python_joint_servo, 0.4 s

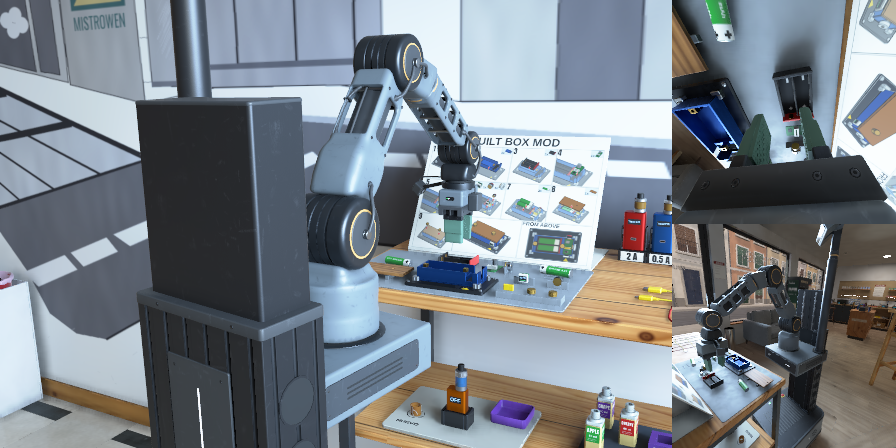R joints -7 30 97 0 53 86, 532 56 925, -1 0 -100, 98 17 -1, 38. Torso joints 468. Base. Camera -756 -711 1281, 74 64 -21, 65 -76 -3
arm.servo_j([-0.116, 0.517, 1.701, 0.005, 0.930, 1.509])
arm.gripper.move(0.038)
torso.move(0.468)
base.move(0.000, 0.000, 0.000)

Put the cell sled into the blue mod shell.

arm.servo_j([-0.128, 0.604, 1.651, 0.002, 0.882, 1.523])
arm.gripper.move(0.016)
